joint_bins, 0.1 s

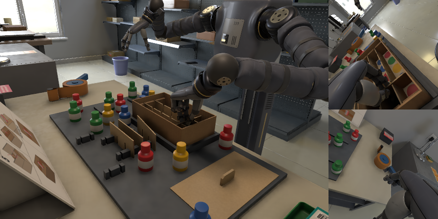R joints 56 58 -38 130 57 -98 54, 473 -246 190, 0 0 -100, 100 0 0, 96, tips 15 -12 123, 21 106 124, 4 106 125, -13 107 122, -28 104 102. L joints 40 62 -35 93 105 -77 -65, 502 309 71, 7 -8 -99, -15 98 -9, 0, tips 15 -38 124, 24 -53 125, 6 -52 125, -10 -42 57, -22 -42 51. Torso joints 631. Base. Camera 824 847 386, -38 -83 -41, -91 41 3

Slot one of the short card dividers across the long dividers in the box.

128 128 128 128 128 128 128 255 128 128 128 128 128 128 128 128 128 128 128 128 128 128 128 130 128 128 129 128 127 132 9 128 129 128 128 127 128 128 127 128 128 128 128 128 128 128 128 128 128 128
